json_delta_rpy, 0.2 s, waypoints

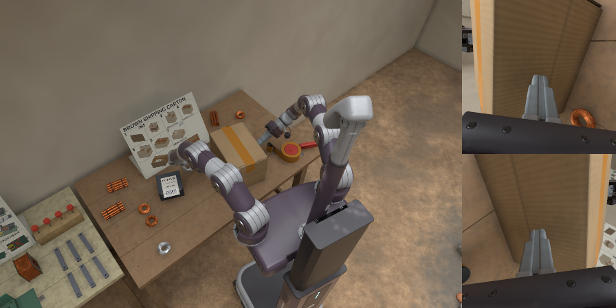R 519 -136 142, 2 82 -58, 0 58 82, 0. L 521 121 144, -3 -82 -57, 0 57 -82, 0. Base. Camera -430 518 1494, 55 -28 -78, -47 -88 -1

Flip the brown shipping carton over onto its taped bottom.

{"right": {"position": {"x": -1.3, "y": 19.6, "z": -16.1}, "rotation": {"roll": 0.0, "pitch": 0.1, "yaw": -0.5}}, "left": {"position": {"x": -1.2, "y": -13.1, "z": -16.1}, "rotation": {"roll": 0.0, "pitch": 0.1, "yaw": 0.1}}, "base": {"forward": 0.0, "left": -0.1, "turn_left": 0.0}}
